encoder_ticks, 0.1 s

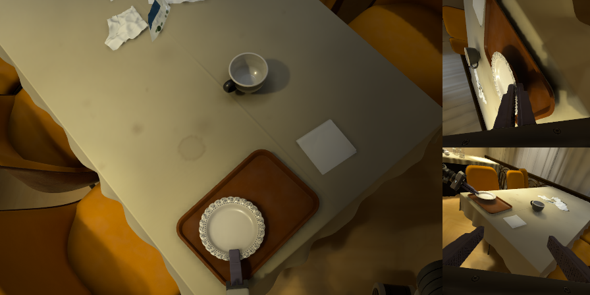R joints 29 31 -18 114 -84 75 -46, 425 -25 237, 6 93 -35, 100 -3 9, 128. L joints -36 2 85 104 92 -76 20, 145 602 39, 85 15 -50, -49 -8 -87, 5. Torso joints 322. Camera -75 566 1235, 38 7 -92, 10 -99 -4
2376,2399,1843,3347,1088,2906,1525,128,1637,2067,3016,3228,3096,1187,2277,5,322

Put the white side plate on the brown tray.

2376,2399,1843,3347,1088,2906,1524,128,1643,2064,3012,3215,3095,1191,2261,0,322
